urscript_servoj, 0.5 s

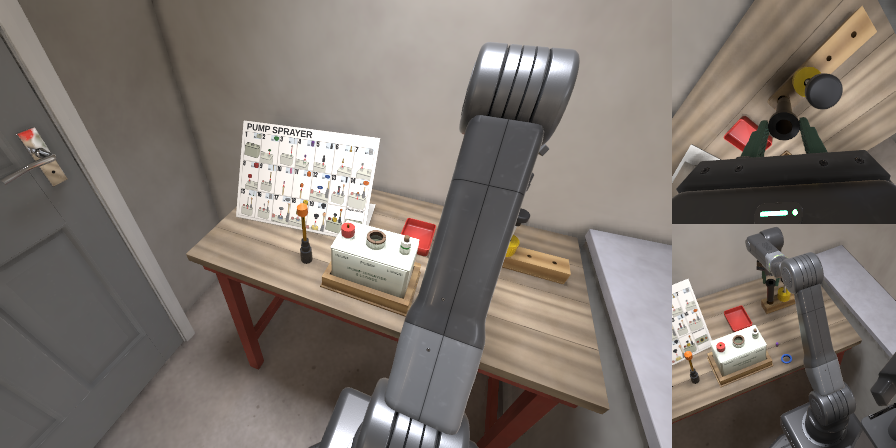R joints 1 45 61 0 74 39, 663 -70 170, 0 0 -100, -64 -77 0, 44. Torso joints 366. Base. Camera -90 33 676, 69 30 -66, 40 -92 0
servoj([0.0093, 0.7905, 1.0659, 0.0047, 1.2856, 0.6825])
rq_move(153)
set_torso([0.366])
set_base([0.000, 0.000, 0.0000])

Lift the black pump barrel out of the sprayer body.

servoj([0.0075, 0.7965, 1.0704, 0.0004, 1.2743, 0.6859])
rq_move(176)
set_base([0.000, 0.000, 0.0005])
